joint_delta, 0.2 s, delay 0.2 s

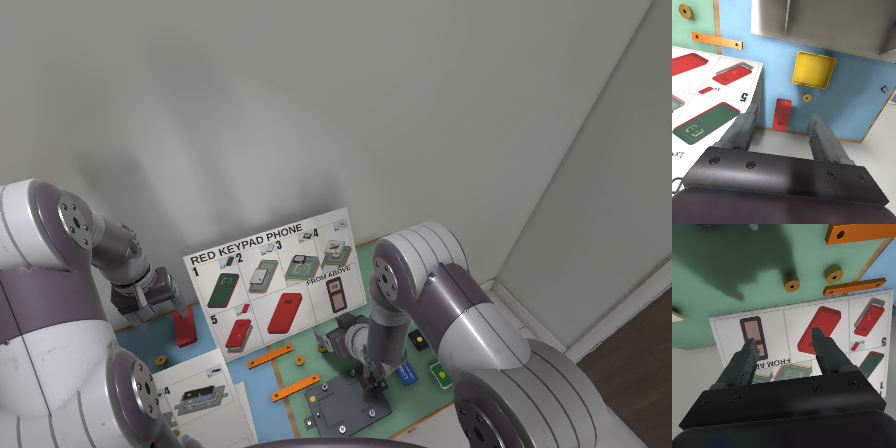R joints -25 22 51 110 -10 -50 3, 415 8 108, 60 42 -68, -54 84 4, 75. L joints 30 18 18 106 1 38 -6, 379 370 216, 0 -1 -100, -42 91 -1, 70. Torso joints 803. Base. Camera 24 2 831, 72 0 -69, 0 -100 0

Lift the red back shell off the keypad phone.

R465524568459458293475500 L525671510359493454481500 B500500500
